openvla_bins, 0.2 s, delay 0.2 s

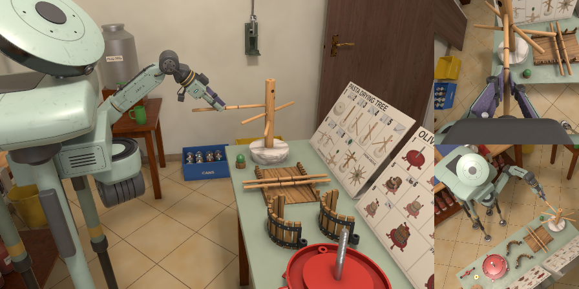R 6 -145 1204, 69 55 48, 8 59 -80, 10. Base. Camera 648, -5 -89 -45

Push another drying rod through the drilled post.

141 127 129 128 128 128 0 128 128 128
